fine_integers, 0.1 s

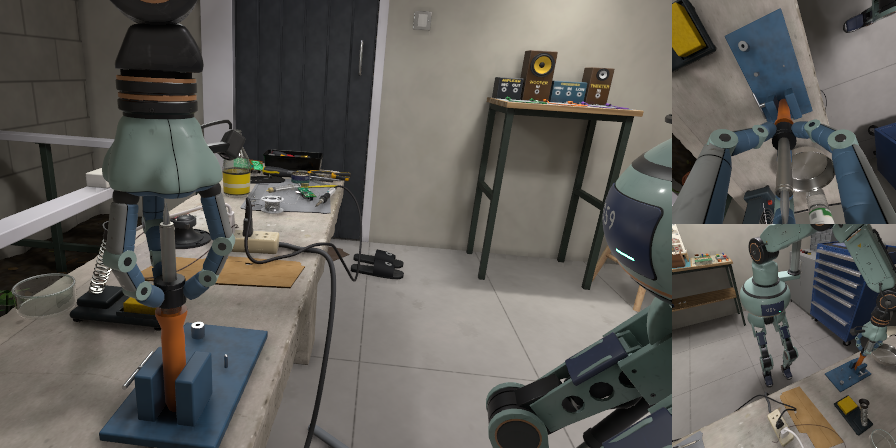R 515 269 145, 0 0 -100, -69 72 0, 21, tips 0 -18 146, 16 9 146, -16 10 146. Base. Camera 307 618 336, 16 -94 -31, -98 -19 6
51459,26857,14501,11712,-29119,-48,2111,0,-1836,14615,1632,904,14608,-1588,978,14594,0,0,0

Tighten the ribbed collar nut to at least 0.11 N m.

51458,26858,14524,4543,-31064,-58,520,0,624,13137,-1433,-788,12323,1381,-802,12317,-4,-1,0
